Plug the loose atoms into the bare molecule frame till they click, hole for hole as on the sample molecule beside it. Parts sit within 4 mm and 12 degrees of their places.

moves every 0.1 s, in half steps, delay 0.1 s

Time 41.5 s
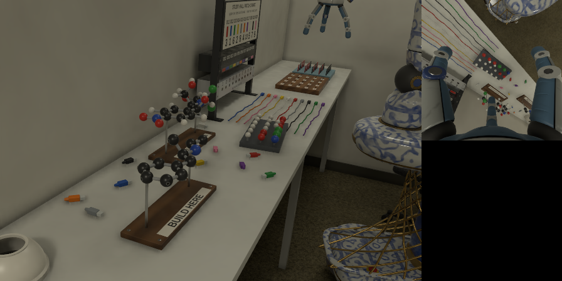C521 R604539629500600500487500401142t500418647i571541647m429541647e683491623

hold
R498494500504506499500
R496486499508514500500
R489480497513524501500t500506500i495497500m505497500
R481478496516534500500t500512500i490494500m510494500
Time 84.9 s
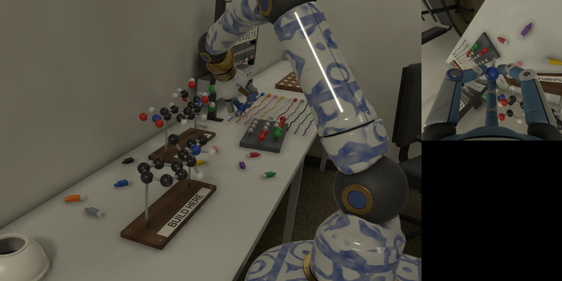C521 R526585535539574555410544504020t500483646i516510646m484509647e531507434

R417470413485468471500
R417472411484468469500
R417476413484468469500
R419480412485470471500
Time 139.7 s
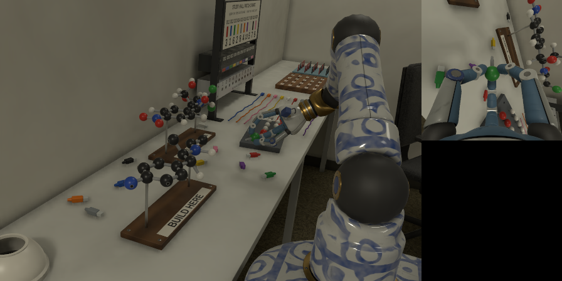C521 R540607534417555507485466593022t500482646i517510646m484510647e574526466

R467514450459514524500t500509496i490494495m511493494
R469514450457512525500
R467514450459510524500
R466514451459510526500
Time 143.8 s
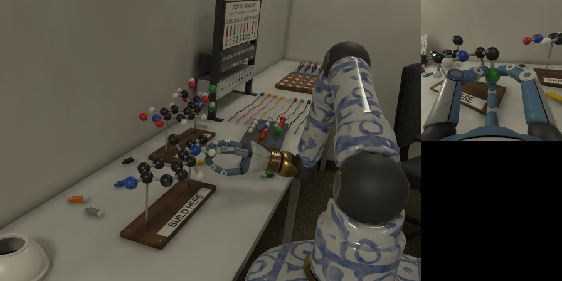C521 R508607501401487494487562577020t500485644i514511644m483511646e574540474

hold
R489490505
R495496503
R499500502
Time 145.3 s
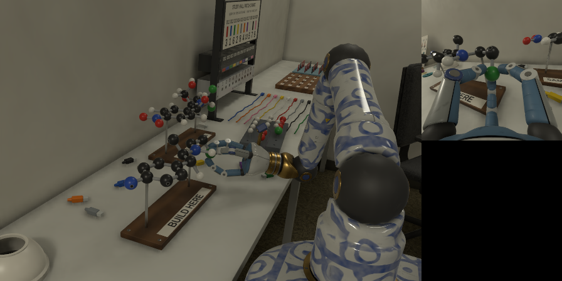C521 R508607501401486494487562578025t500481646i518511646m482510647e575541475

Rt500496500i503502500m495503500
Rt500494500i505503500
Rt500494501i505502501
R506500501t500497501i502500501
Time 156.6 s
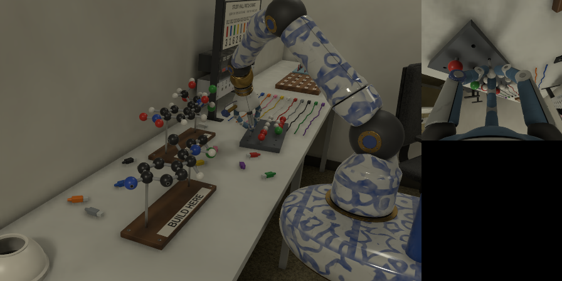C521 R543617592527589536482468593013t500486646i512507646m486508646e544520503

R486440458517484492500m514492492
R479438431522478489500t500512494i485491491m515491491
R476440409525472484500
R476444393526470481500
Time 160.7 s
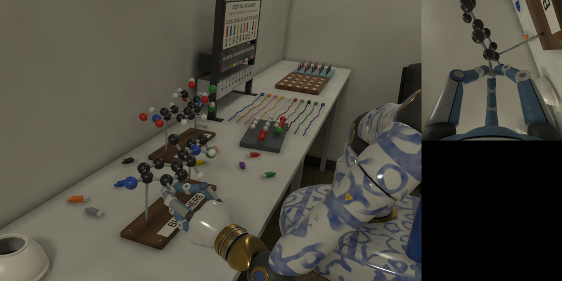C521 R488600430434488574431550447013t500486646i512507646m486507646e578542386

R498498507
R498500507
hold
hold
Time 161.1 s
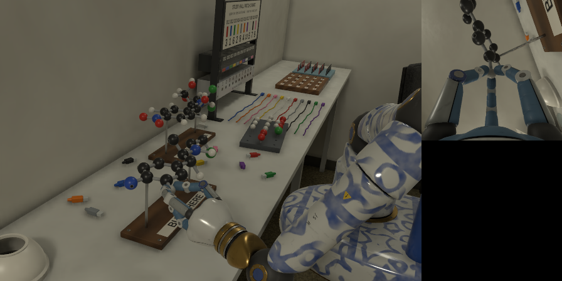C521 R487600432434488574432550447013t500486646i511507646m486507646e578542386

hold
R498500511t500522487i475485482m526485481
R496500519t500533476i462478464m538478464
R493500522t500536472i459476457m541476457
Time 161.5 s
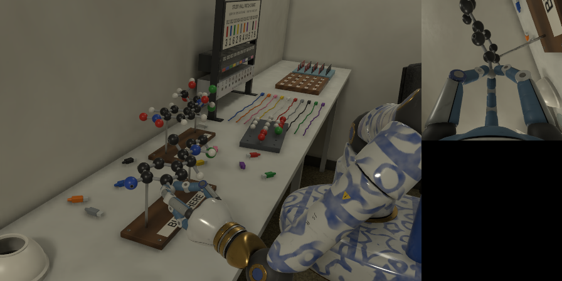C521 R487600432434488574432550447012t500486646i511507646m486507646e578542386

R492498525m541475456
Rt500533474i460475455m542476457
hold
hold
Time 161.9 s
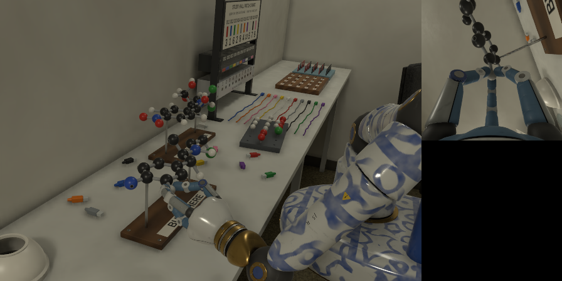C521 R487600433433488574432550447010t500489644i509508645m486509645e578542386

R495498512
R495498505
R498498500
R499498496
R499498496
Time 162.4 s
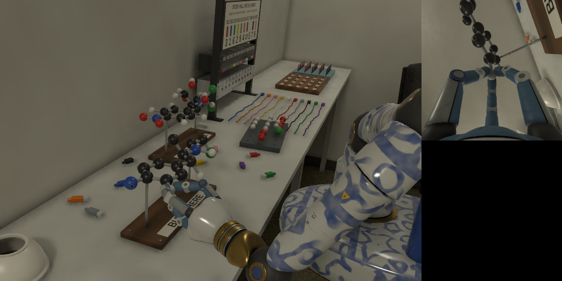C521 R487600433434488574432550447010t500489644i510507645m486508645e578542386

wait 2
R498498500t500519489i475485482m525485483
R499498502t500501500i499500500m501500500
Rt500499500i500501500m500501500
Rt500499499i501501499m499501500
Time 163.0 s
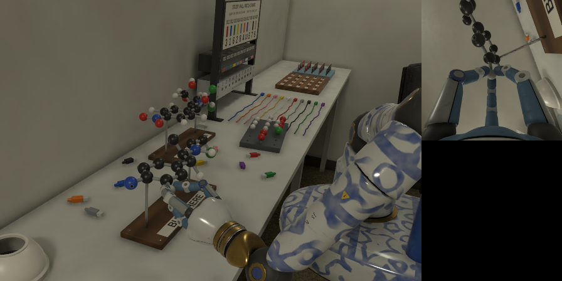C521 R487600433434488574432550447012t500487645i511507646m486508646e578542386

Rt500499499i500500499m499501500
Rt500498499i501500499m498501499
Rt500498500i501501500m498501500
Ri501501500
R503500497t500501500m499500500
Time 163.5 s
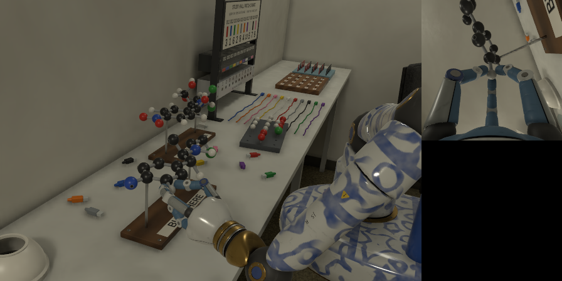C521 R487600433434488574432550447019t500484644i513509646m484510646e578542386

R510502489t500499500i502501500
R518502481498502500500t500498501i504501500m499500500
R525502475496504501500t500496502
R535498483492510502500i503501501
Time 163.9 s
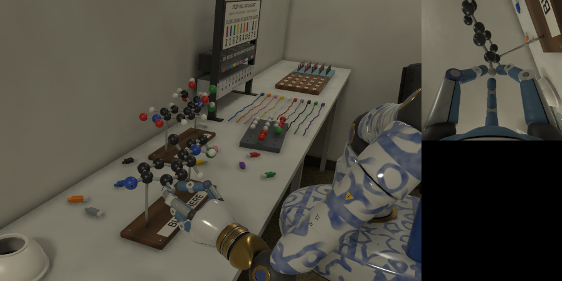C521 R489600431434488575431550447021t500483645i515510646m483510646e579542386

R548490501486516503500t500497501m499500501
R555482524481522507500
R556478544480528509500
R552476562478530511500
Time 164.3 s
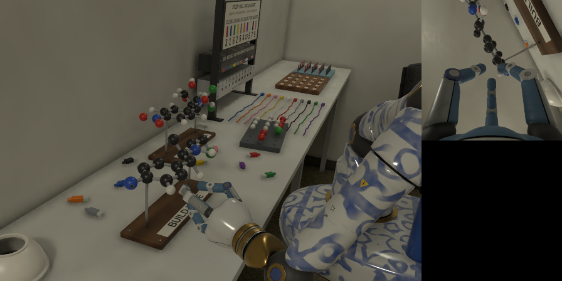C521 R499598431443494582424543451026t500479646i518511647m482510646e582536388

R546474573479530513500
R542476582481530515500e499458529
R539478587483530514500e494462528
R536480590483530516500
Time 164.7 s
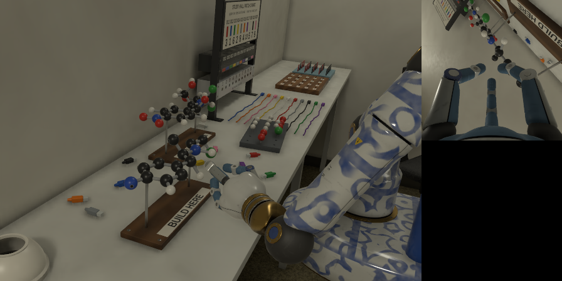C521 R511593446462504593411528463027t500479646i518511647m481510647e582526395

R531484595484530518500
R528486598484528520500
R526488599485528522500
R524490601487528522500
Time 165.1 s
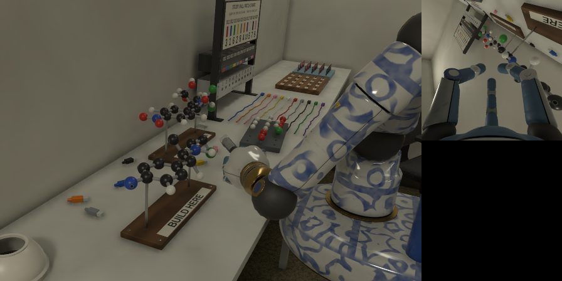C521 R519590467482512598403512481027t500479646i518511647m481510647e578518402

R522492602489528521500
R521496604489528521500e467488526
R517498607489526523500e463494525
R516500607489526523500e455496527
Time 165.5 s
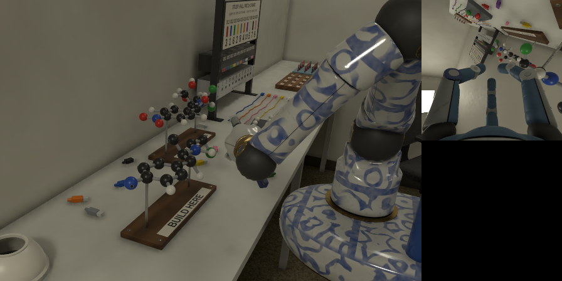C521 R525589490501520598400494502027t500479646i518511647m481510647e571513409

R514502608491526523500e447498529
R512504608492524525500
R512508608492524525500
R511510606492524525500
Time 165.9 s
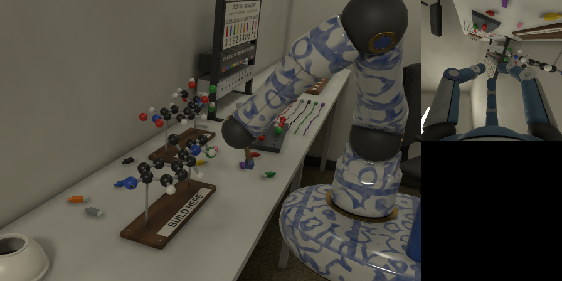C521 R529590513516528595405477523027t500479646i518511647m481510647e560513416

R509512607493524522500
R510514609493524522500
R510518609492522525500
R510522609492522525500
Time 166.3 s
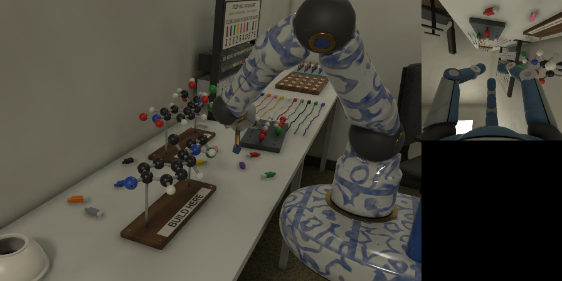C521 R532594536529538588418463543027t500479646i518511647m481510647e544516428

R509524607493522522500
R509526607493524522500
R509528607493524522500
R511532606491522523500
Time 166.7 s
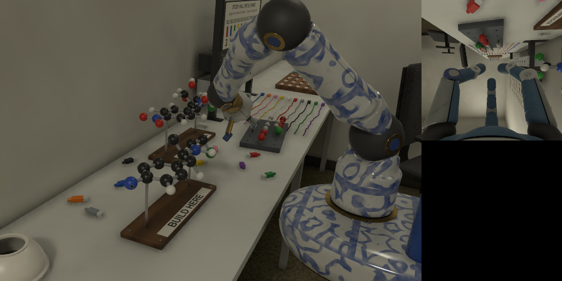C521 R535599559538548579435452560027t500479646i518511647m481510647e532519448

R513536604491522523500
R514538600493520520500
R516540593492520518500
R517540580492518518500
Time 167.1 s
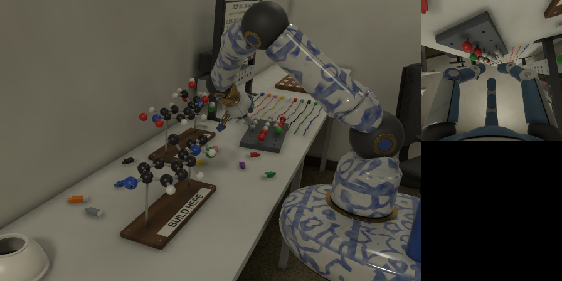C521 R538607581543558569456447572027t500479646i518511647m481510647e528524473

R516538568494514516500
R515532552495510512500
R513526536494508508500
R510516522497506505500
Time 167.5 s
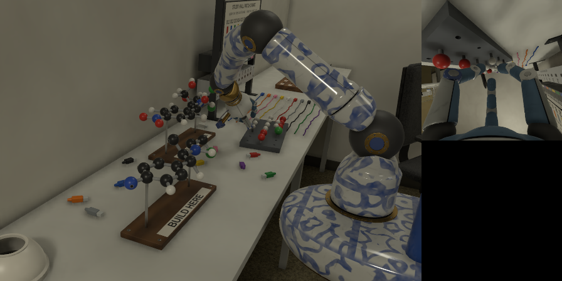C521 R542615596544566560471447580027t500479646i518511647m481510647e530529492

R504508509
hold
hold
hold
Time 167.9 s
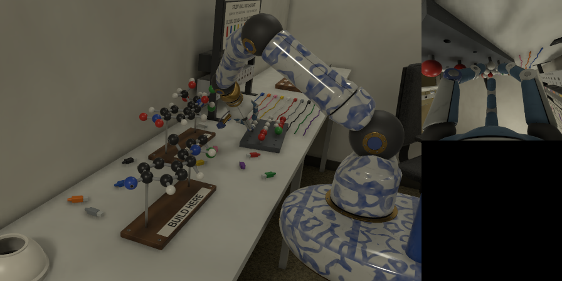C521 R543618599545568558475447581027t500479646i518511647m481510647e530530496

R503506505
R507512511
R509516512
R512516514
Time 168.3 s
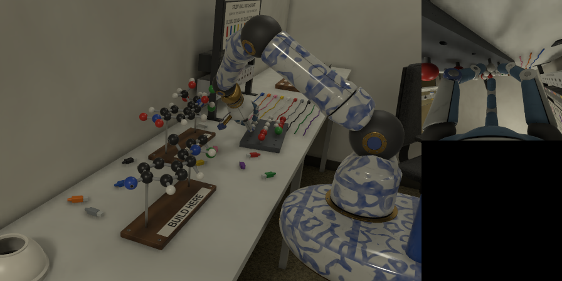C521 R544619600545568558474447581027t500479646i518511647m481510647e530532497

R511514512
R506510509
R503506505
R503504503
